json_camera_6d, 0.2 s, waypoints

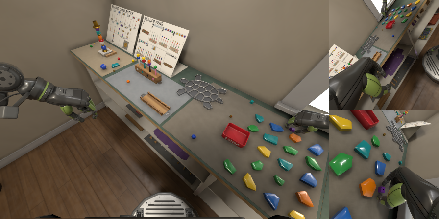R 620 94 640, 15 49 86, -77 -49 41, 16, tips 15 25 124, 15 69 126, 6 43 74, -10 40 66, -21 39 60. L -279 30 480, 0 64 77, -94 26 -22, 14, tips 15 -27 124, 15 -67 126, 6 -44 74, -10 -40 66, -22 -39 60. Base. Head 0 50. Camera 567, 0 -64 -77
{"right": {"position": [0.620, 0.094, 0.640], "rotation": [-0.619, 0.726, -0.301, -0.771, -0.488, 0.410], "gripper": 0.016, "thumb": [0.015, 0.025, 0.124], "index": [0.015, 0.069, 0.126], "middle": [0.006, 0.043, 0.074], "ring": [-0.010, 0.040, 0.066], "little": [-0.021, 0.039, 0.060]}, "left": {"position": [-0.279, 0.030, 0.480], "rotation": [0.346, 0.723, -0.598, -0.938, 0.264, -0.224], "gripper": 0.014, "thumb": [0.015, -0.027, 0.124], "index": [0.015, -0.067, 0.126], "middle": [0.006, -0.044, 0.074], "ring": [-0.010, -0.040, 0.066], "little": [-0.022, -0.039, 0.060]}, "base": [0.000, 0.000, 0.000], "head": [0.001, 0.874]}

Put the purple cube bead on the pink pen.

{"right": {"position": [0.620, 0.094, 0.640], "rotation": [-0.619, 0.726, -0.301, -0.771, -0.487, 0.411], "gripper": 0.006, "thumb": [0.015, 0.031, 0.124], "index": [0.016, 0.060, 0.125], "middle": [0.006, 0.043, 0.074], "ring": [-0.010, 0.040, 0.066], "little": [-0.021, 0.039, 0.060]}, "left": {"position": [-0.279, 0.030, 0.480], "rotation": [0.346, 0.723, -0.598, -0.938, 0.264, -0.223], "gripper": 0.013, "thumb": [0.015, -0.026, 0.124], "index": [0.014, -0.067, 0.126], "middle": [0.007, -0.042, 0.073], "ring": [-0.010, -0.040, 0.066], "little": [-0.021, -0.039, 0.060]}, "base": [0.000, 0.000, 0.000], "head": [0.002, 0.874]}
